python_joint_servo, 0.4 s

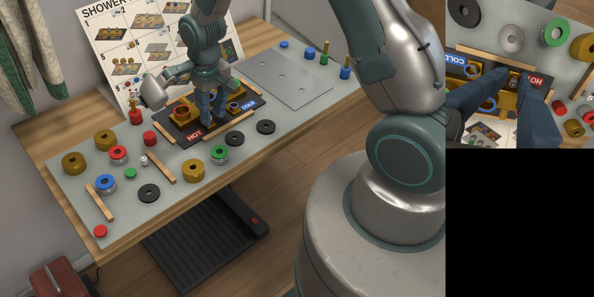R joints -8 37 116 4 26 3, 507 77 65, 0 3 -100, -4 100 3, 23. Torso joints 185. Camera -152 469 773, 57 -38 -73, -58 -81 -4
arm.servo_j([-0.145, 0.645, 2.031, 0.066, 0.461, 0.046])
arm.gripper.move(0.023)
torso.move(0.185)

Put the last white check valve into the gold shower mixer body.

arm.servo_j([-0.215, 0.595, 2.011, 0.053, 0.522, 0.381])
